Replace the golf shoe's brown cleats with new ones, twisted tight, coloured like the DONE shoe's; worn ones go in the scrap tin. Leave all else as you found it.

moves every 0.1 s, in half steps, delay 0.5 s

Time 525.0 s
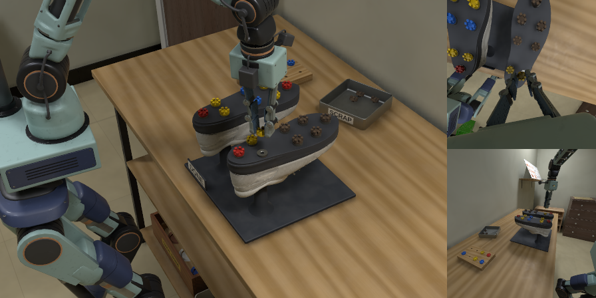C538 R508693520503600505586501449021e433600561

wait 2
R502512501
R502526501
R500534500
R500532500
R501524498
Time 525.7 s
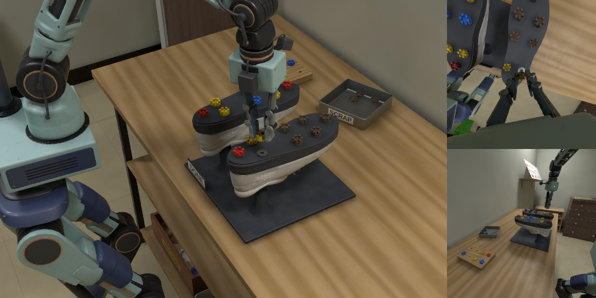C538 R507693518503600504587500450021e434600561

R500516500
R500510500
R500506500500504500500
R501504498500516500500
R501504498500530500500
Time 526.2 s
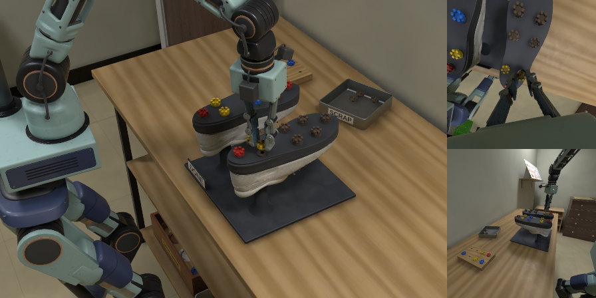C538 R508700518503600504587500450021e436601561

R501504498502538501500e507504514
R500504500500538500500
R500504500499538502500
R500504500501538503500
R500504500499540502500
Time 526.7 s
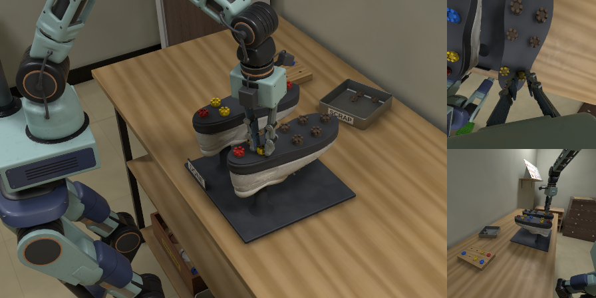C538 R508702519503600504584500446021e436602561

R500504500499540502500
R501502498499538506500
R501498498497538512500
R501498498498546510500
R499498497498556504500
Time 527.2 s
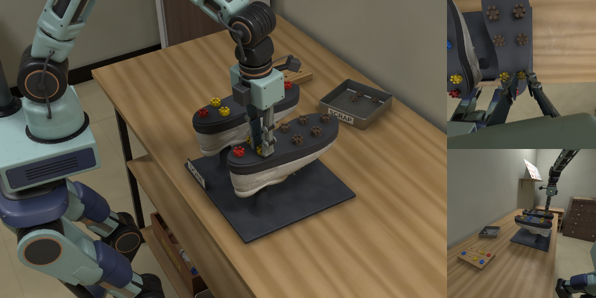C538 R508702519504600503560500420021e437602564

R499498497500574500500
R499500497500590500500e514512527
R498500499499596502500
R498500499499598502500
R498500499499596502500
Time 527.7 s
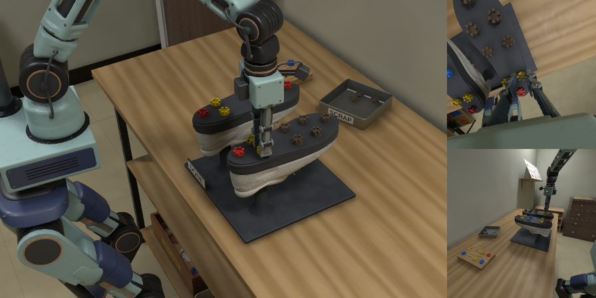C538 R508702519500600501526501403021e440604567

R499500497499596502500e518522528
R501500498500598500500
R500500500499596502500
R500500500499596502500e522526528
R501500498499598502500
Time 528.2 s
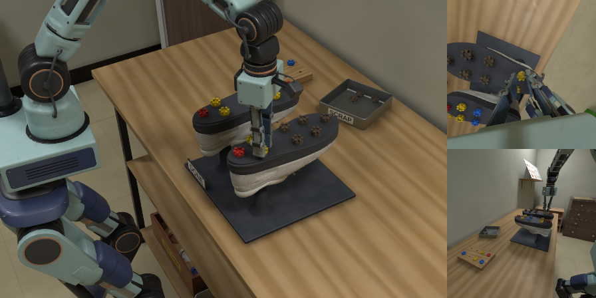C538 R508702519500600500448501415021e443607574

R501500498499598502500
R501500498499594502500
R501500498500576500500e519526520
R501500498500556500500
R501496498500532500500
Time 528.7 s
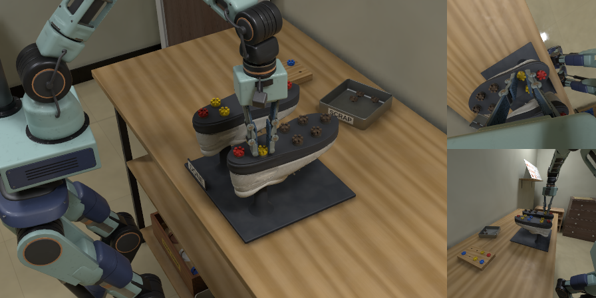C538 R508702518501600500401501488021e448613581

R502494501
R503492499
R503492499500502500500
hold
hold
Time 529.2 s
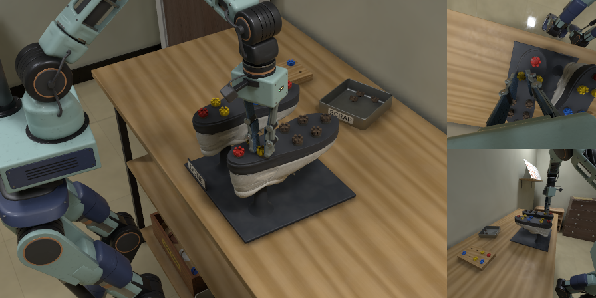C538 R507703518500600500419500558022e452619586

R503492499500500500510
R503492499500500500509
hold
hold
hold
